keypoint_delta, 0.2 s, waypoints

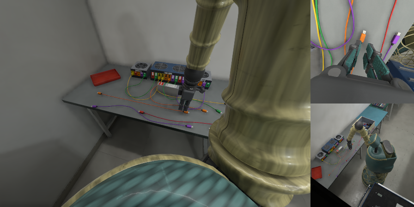R 170 467 419, -1 100 -1, -27 -1 -96, 18. Base. Head -27 46. Camera 527, 0 72 69, 100 0 0

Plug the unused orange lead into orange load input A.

R501502498502500500502500500 B500500500 E501500
